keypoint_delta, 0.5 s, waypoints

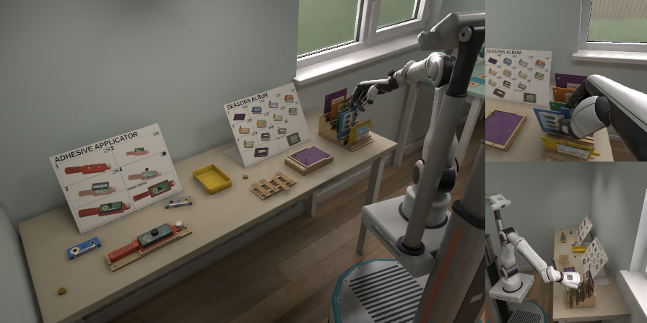R 502 748 1568, -52 82 -24, -49 -6 87, 5, tips 21 48 176, 22 85 178, 9 62 105, -14 57 94, -30 55 85. Base. Camera 924, -2 54 84, 100 4 0

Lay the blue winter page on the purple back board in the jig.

R498503496498500505502500497t500505500i501495500m500500500r500500500l500500500 B500500500
